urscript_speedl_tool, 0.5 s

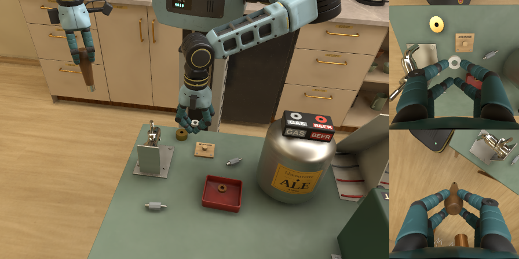R -273 356 689, 0 100 0, 40 0 -91, 11, tips 19 -14 130, 19 13 130, -19 12 130, -19 -13 130. L 20 514 610, 0 100 0, 99 0 -14, 18, tips 19 18 130, 19 -17 131, -19 -8 128, -19 7 127. Camera 1464, 3 65 76, 100 -4 0

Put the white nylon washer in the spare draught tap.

speedl(in_tool([-0.001, 0.000, 0.000, 0.00, 0.00, 0.00]), a=5) # right
rq_move(254) # right
set_thumb([0.000, 0.000, 0.000]) # right
set_index([0.000, 0.000, 0.000]) # right
set_middle([0.000, 0.000, 0.000]) # right
set_ring([0.000, 0.000, 0.000]) # right
speedl(in_tool([-0.070, -0.142, -0.107, 0.00, 0.00, -0.09]), a=5) # left
rq_move(247) # left
set_thumb([0.000, 0.000, 0.000]) # left
set_index([0.000, 0.000, 0.000]) # left
set_middle([0.000, 0.000, 0.000]) # left
set_ring([0.000, 0.000, 0.000]) # left
